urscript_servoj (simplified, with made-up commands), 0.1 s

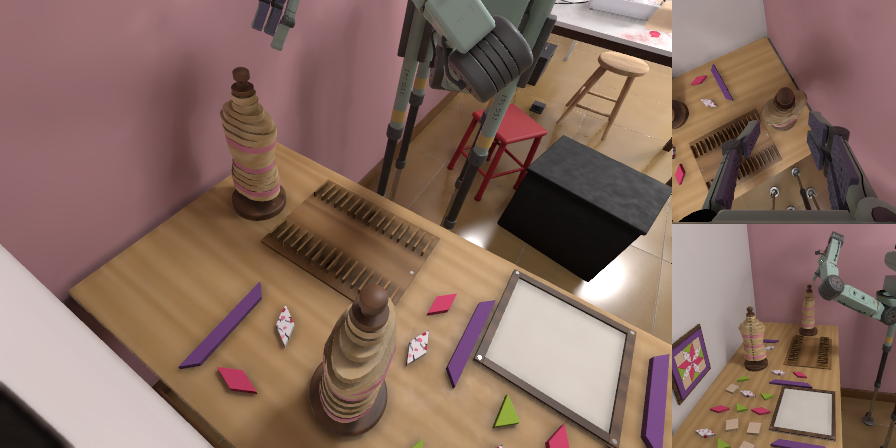R joints -17 113 49 106 -103 -104 121, 558 -307 413, 33 -30 -89, -64 -77 2, 60. Torso joints 612. Base. Camera 1150 76 695, -61 -23 -76, -42 91 6
servoj([-0.3025, 1.9736, 0.8606, 1.8547, -1.7986, -1.8206, 2.1125])
rq_move(127)
set_torso([0.612])
set_base([0.000, 0.000, 0.0000])

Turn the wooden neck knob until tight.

servoj([-0.3096, 1.9690, 0.8522, 1.8680, -1.8005, -1.8199, 2.1011])
